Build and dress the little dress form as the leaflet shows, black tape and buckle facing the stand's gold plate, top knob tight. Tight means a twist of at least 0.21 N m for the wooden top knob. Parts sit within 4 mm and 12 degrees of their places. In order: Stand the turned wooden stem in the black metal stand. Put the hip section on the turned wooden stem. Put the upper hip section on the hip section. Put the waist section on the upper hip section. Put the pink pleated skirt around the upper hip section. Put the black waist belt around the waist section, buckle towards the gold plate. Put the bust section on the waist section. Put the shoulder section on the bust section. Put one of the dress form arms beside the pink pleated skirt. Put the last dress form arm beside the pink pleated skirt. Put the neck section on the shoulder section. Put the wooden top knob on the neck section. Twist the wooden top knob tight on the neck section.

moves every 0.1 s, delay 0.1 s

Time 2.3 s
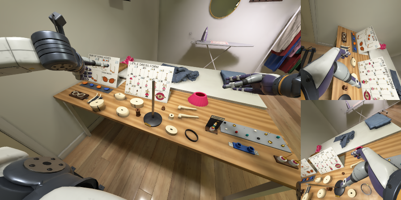C539 R579552341427546550563518576096t515488623i521606624m504606625r487607622l472604602e613594254 L436544363541548578590467472096t515512623i521394624m504394625r487393622l472396602e374517271 E523539

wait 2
L501501499499500499500
L502504498498500497500
L504506497497500495500e499500498
L506509496495500493500e500498498
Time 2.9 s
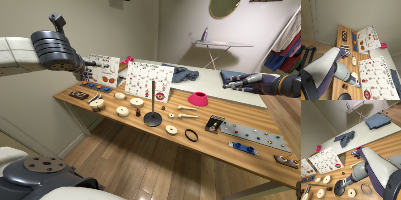C539 R579552341427546550563518576096t515488623i521606624m504606625r487607622l472604602e613594254 L437545362542548577589464473096t515512623i521394624m504394625r487393622l472396602e373518271 E523539

L507511494494500491500e500498497
L509513492492500488500e499500496
L511514490491500486500e499501495
L513514488490499484500e499501496
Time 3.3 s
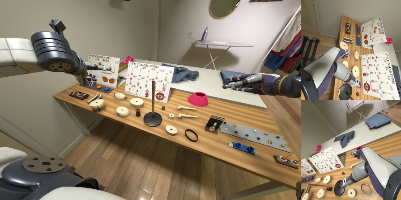C539 R579552341427546550563518576096t515488623i521606624m504606625r487607622l472604602e613594254 L440550360549548573583450477096t515512623i521394624m504394625r487393622l472396602e373517270 E523539

L515514487489499482500e499501496
L517514485488498480500e499500495
L519513483486497478500e499501494
L521511481485496476500e499501494
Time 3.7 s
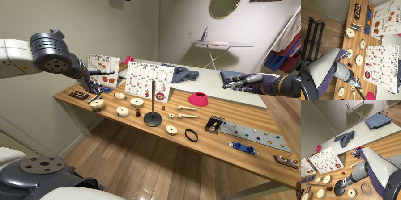C539 R579552341427546550563518576096t515488623i521606624m504606625r487607622l472604602e613595254 L447556354559545567568427489096t515512623i521394624m504394625r487393622l472396602e373517268 E523539

L523508481484495474500e498502494
L524505481483493472500e497502493
L524501480482492470500e498502491
L524496481481490469500e498502492
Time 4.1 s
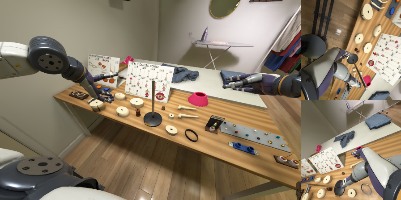C539 R579552341427546550563518576096t515488623i521606624m504606625r487607622l472604602e613594254 L457558346569535563535407513096t515512623i521394624m504394625r487393622l472396602e373518266 E523539

L524492483479489468500e498503493
L523488485478487466500e498504493
L521483488477485466500e497505492
L518478491476484465500e497504491
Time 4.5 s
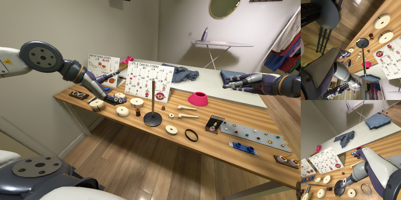C539 R579552341427546550563518576096t515488623i521606624m504606625r487607622l472604602e613595254 L466554339570522568488410542096t515512623i521394624m504394625r487393622l472396602e372518262 E523539

L515476495475483464500e497505491
L510474500474481464500e497505491
L505474504473480465500e497506491
L500474508472480465500e497506491
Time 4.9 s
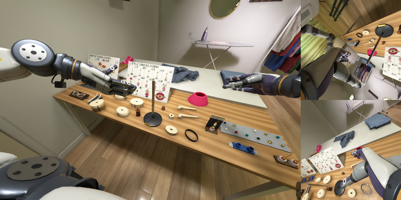C539 R579552341427546550563518576096t515488623i521606624m504606625r487607622l472604602e613595254 L471544338560515578437448558096t515512623i521394624m504394625r487393622l472396602e371520258 E523539

L495475512471479465500e497507491
L490477515470479465500e497507491
L486482516470479466500e497507491
L482486517469479466500e497507490
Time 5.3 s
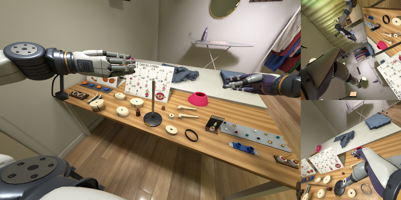C539 R579551341427546550563518576096t515488623i521606624m504606625r487607622l472604602e613594254 L468534344545525586411509544096t515512623i521394624m504394625r487393622l472396602e370521255 E523539

L478491518468479467500e497507490
L476496517467479468500e498507491
L475501516467480469500e498507491
L476506513468481470500e498507491
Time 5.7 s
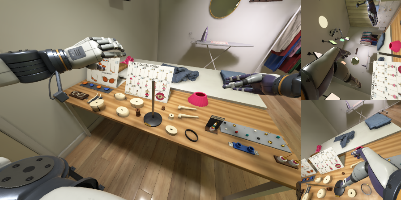C539 R579552341427546550563518576096t515488623i521606624m504606625r487607622l472604602e613595254 L459532350536546581421561501096t515512623i521394624m504394625r487393622l472396602e369524251 E523539

L476510511468482471500
L478514508468484472500
L480517505469485473500e498508494
L482518502470486475500e497509493
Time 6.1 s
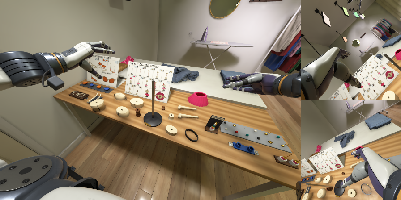C539 R579551341427546550563518576096t515488623i521606624m504606625r487607622l472604602e613594254 L450537354541564565455576453096t515512623i521394624m504394625r487393622l472396602e369525247 E523539

L485519499471487476500e498508493
L487519496472488477500e499506492
L490519494473490479500e499506493
L493518493475491480500e499505494
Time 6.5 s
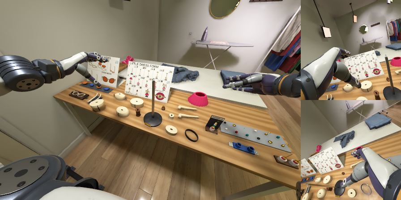C539 R579551341427546550563518576096t515488623i521606624m504606625r487607622l472604602e613594254 L444546353554571545490559420096t515512623i521394624m504394625r487393622l472396602e368529244 E523539

L495516492477493482500e500504496
L497515492479494483500e499504495
L499512491481495485500e499504495
L500511491482495487500e499505497
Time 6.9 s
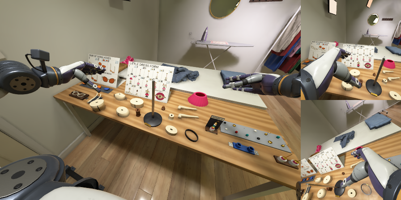C539 R579552341427546550563518576096t515488623i521606624m504606625r487607622l472604602e613594254 L443552349569567529511530405096t515512623i521394624m504394625r487393622l472396602e368531242 E523539

L501509492485496489500e500503498
L501508493487497491500e500501498
L501506494490498492500
L500503495492499494500
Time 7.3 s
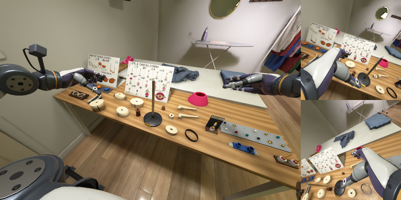C539 R579551341427546550563518576096t515488623i521606624m504606625r487607622l472604602e613594254 L444555345577561520519508402096t515512623i521394624m504394625r487393622l472396602e368532241 E523539

L500502496494499496500
L500502498496499498500
hold
L501500500
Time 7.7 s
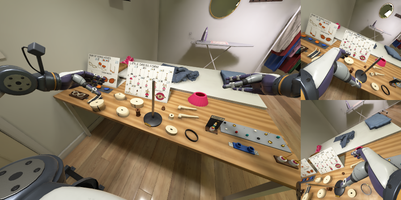C539 R579552341427546550563518576096t515488623i521606624m504606625r487607622l472604602e613594254 L444556344580558517521500402096t515512623i521394624m504394625r487393622l472396602e368532240 E523539

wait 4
Li501500500r500508501l500501501
Li502500500m501500500r500538496l502520507
Li502500500m502500500r502562471l505552498
Lr502552451l507561471
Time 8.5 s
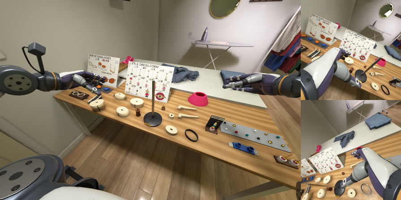C539 R579552341427546550563518576096t515488623i521606624m504606625r487607622l472604602e613594254 L444556344580558517521500402096t515512623i522395624m504394625r487409623l472402605e368532240 E523539

Lr503524452l505539452
Lr501504474l502512465
Ll500500484
Lr500500498l500499495
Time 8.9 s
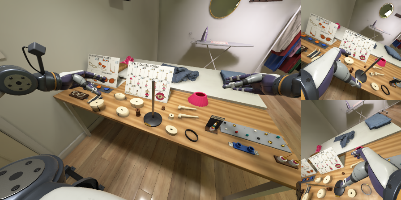C539 R579552341427546550563518576096t515488623i521606624m504606625r487607622l472604602e613594254 L444556344580558517521500402096t515512623i523394624m506394625r490460568l479462565e368532240 E523539

R506503492500500499500
R517509477501501498500
R526518464501503497500 L504508507500504501500t500489501i500515501m500512500
R527527460501503496500e510522450 L510522521500511503500t500488501
